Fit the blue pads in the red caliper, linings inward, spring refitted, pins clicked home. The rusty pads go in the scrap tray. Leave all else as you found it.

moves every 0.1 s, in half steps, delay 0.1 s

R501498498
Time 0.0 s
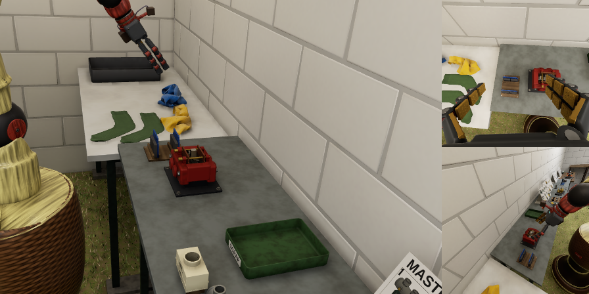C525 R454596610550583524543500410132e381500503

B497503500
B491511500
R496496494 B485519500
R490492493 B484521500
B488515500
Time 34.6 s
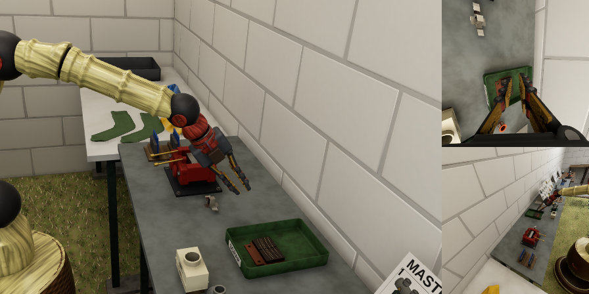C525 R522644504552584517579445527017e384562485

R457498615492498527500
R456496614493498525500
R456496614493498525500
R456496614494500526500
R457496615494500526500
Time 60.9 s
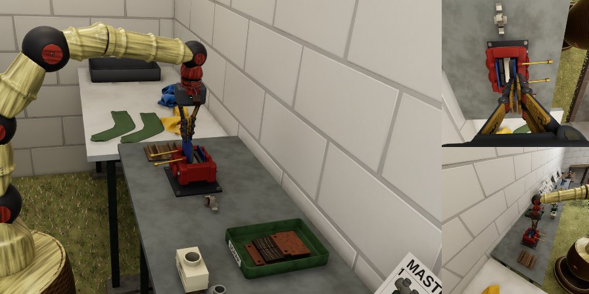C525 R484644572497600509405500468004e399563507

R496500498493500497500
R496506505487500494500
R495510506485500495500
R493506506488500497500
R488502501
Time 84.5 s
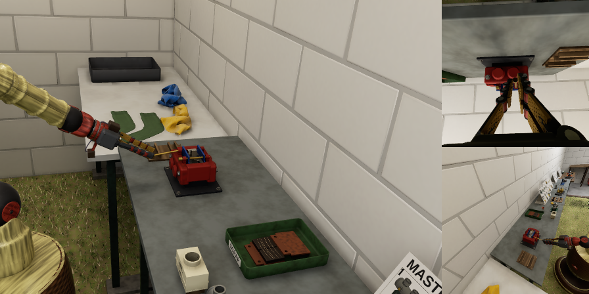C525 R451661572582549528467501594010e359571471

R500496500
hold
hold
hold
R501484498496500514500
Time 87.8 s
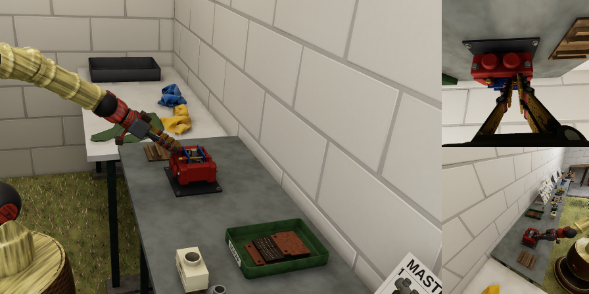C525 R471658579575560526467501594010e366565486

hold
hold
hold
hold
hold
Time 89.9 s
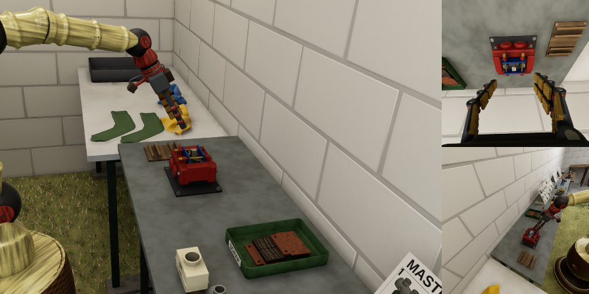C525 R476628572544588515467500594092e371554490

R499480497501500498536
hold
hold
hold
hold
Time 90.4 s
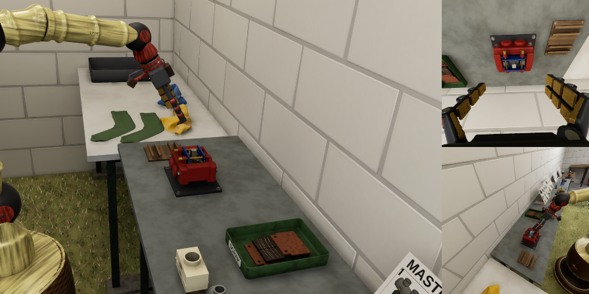C525 R476624572545588515467500594132e370553489

hold
hold
hold
hold
hold
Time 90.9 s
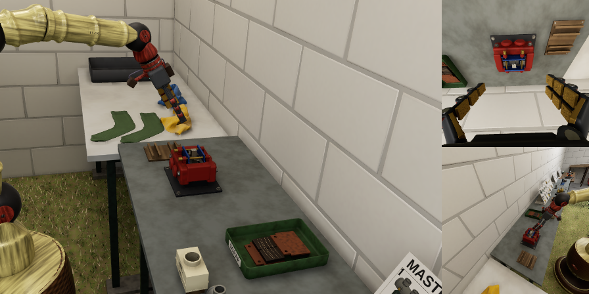C525 R476624572545588515467500594132e370553489

hold
hold
hold
hold
hold
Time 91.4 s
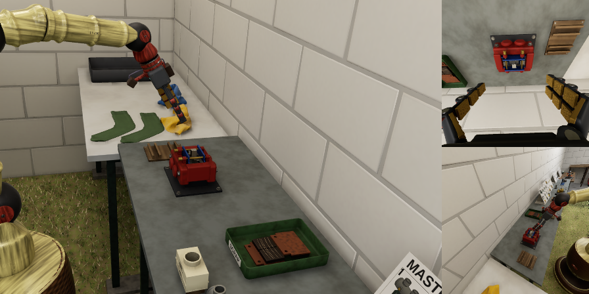C525 R476624572545588515467500594132e370553489

done
